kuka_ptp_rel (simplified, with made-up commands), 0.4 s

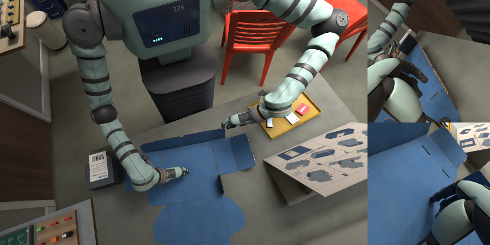R joints 28 22 -23 76 89 -88 -41, 452 -124 11, 1 1 -100, 8 100 1, 60, tips 13 -11 102, 13 87 104, 5 37 63. L joints 40 63 -62 111 115 -51 -46, 341 148 100, 0 -14 -99, 8 99 -14, 42, tips 13 -2 99, 13 -77 100, 5 -37 62. Torso joints 329. Base. Camera 555 -33 803, -38 -1 -93, 25 96 -11

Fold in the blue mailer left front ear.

R: GRIP(45.5)
L: PTP_REL {A1 -2.97, A2 -3.03, A3 -4.13, A4 -0.03, A5 -11.90, A6 3.57, A7 4.24}
L: GRIP(41.9)
